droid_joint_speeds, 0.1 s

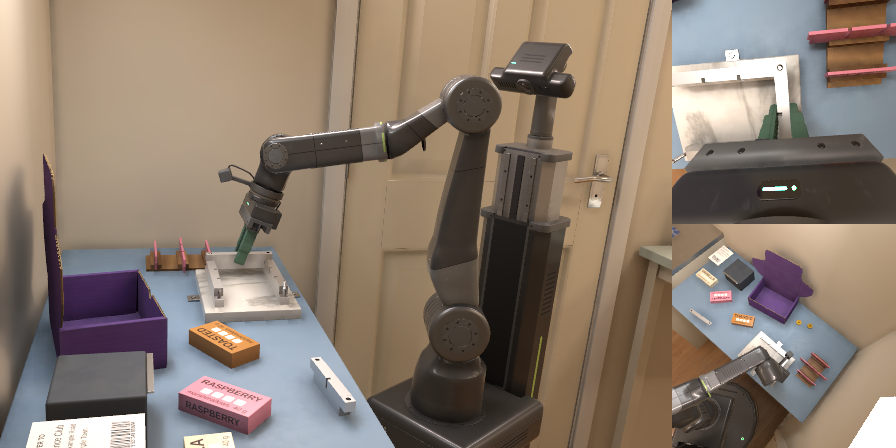R joints 45 10 91 7 60 -19, 337 -343 55, 30 -16 -94, -48 -88 0, 16. Torso joints 221. Base. Camera 1125 685 487, -69 -67 -26, -71 70 7

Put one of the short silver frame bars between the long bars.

[0.01, 0.02, 0.04, 0.01, -0.06, -0.02, 1.00, 0.000, 0.000, 0.000, 0.00]
